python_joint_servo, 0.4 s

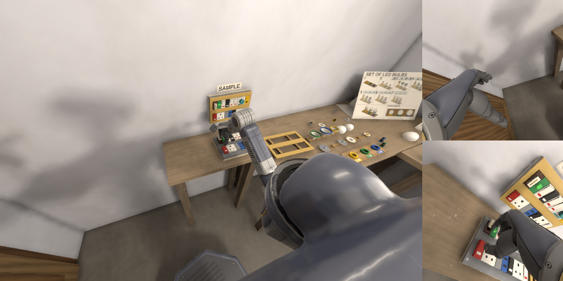R joints 64 37 -45 104 26 -91 9, 487 -389 82, 0 0 -100, 96 -27 0, 24, tips 15 20 124, 15 75 125, 6 43 74, -10 40 66, -21 39 60. L joints 83 94 -46 114 92 -97 32, 389 322 315, 0 0 -100, -100 0 0, 96, tips 15 12 123, 21 -106 124, 4 -106 125, -13 -107 122, -28 -104 102. Torso joints 521. Base. Head -35 45. Camera 99 -46 586, 59 -40 -70, -57 -82 0
right.servo_j([1.113, 0.650, -0.790, 1.815, 0.448, -1.583, 0.162])
right.gripper.move(0.024)
right.move_thumb(0.015, 0.020, 0.124)
right.move_index(0.015, 0.075, 0.125)
right.move_middle(0.006, 0.043, 0.074)
right.move_ring(-0.010, 0.040, 0.066)
right.move_little(-0.021, 0.039, 0.060)
left.servo_j([1.447, 1.632, -0.802, 1.987, 1.601, -1.699, 0.553])
left.gripper.move(0.096)
left.move_thumb(0.015, 0.012, 0.123)
left.move_index(0.021, -0.106, 0.124)
left.move_middle(0.004, -0.106, 0.125)
left.move_ring(-0.013, -0.107, 0.122)
left.move_little(-0.028, -0.104, 0.102)
torso.move(0.521)
base.move(0.000, 0.000, 0.000)
head.move(-0.604, 0.778)

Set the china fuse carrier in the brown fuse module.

right.servo_j([1.107, 0.664, -0.783, 1.811, 0.457, -1.591, 0.164])
right.gripper.move(0.023)
right.move_thumb(0.015, 0.021, 0.124)
right.move_index(0.015, 0.073, 0.126)
right.move_little(-0.022, 0.039, 0.059)
